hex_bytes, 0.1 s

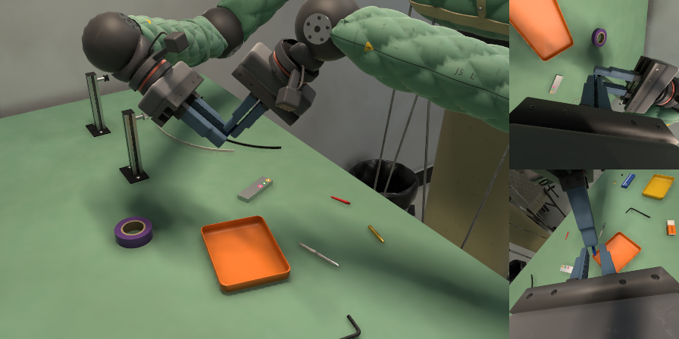R -54 378 717, 75 63 -21, -26 0 -96, 20. L -32 362 711, -61 78 17, -75 -63 21, 3. Camera 563, 0 53 85, 100 1 0

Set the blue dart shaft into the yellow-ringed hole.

7E6800800800800800D178007FC7CF800800800FFF
